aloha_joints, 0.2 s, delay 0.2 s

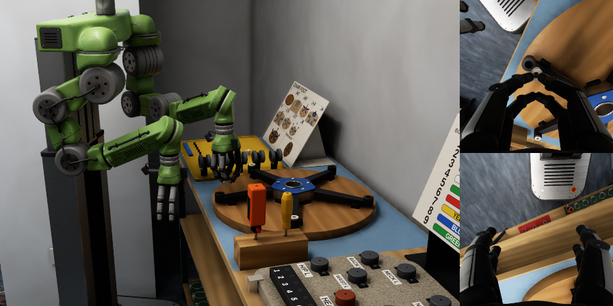R joints -5 -66 69 110 118 150 34, 266 -182 52, 0 0 -100, 0 100 0, 126, tips 18 -74 147, 18 74 147, -18 74 147, -18 -74 147. L joints -39 -15 96 30 51 -136 -39, 429 -77 123, 6 -3 -100, 62 79 1, 5, tips 18 9 147, 18 -12 148, -18 -6 146, -18 4 146. Torso joints 666. Base. Camera 708 -1777 782, -15 94 -32, 99 15 -1
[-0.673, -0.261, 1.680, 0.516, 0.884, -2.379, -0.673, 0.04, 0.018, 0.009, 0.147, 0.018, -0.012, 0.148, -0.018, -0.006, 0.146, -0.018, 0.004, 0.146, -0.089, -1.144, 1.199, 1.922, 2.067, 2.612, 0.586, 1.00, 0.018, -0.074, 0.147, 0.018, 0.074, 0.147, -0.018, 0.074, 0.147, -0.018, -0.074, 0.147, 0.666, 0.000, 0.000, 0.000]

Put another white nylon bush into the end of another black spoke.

[-0.710, -0.303, 1.662, 0.550, 0.861, -2.336, -0.666, 0.00, 0.018, -0.007, 0.140, 0.018, 0.012, 0.136, -0.018, 0.011, 0.137, -0.018, -0.014, 0.136, -0.089, -1.144, 1.198, 1.924, 2.068, 2.611, 0.586, 1.00, 0.018, -0.074, 0.147, 0.018, 0.074, 0.147, -0.018, 0.074, 0.147, -0.018, -0.074, 0.147, 0.666, 0.000, 0.000, 0.000]
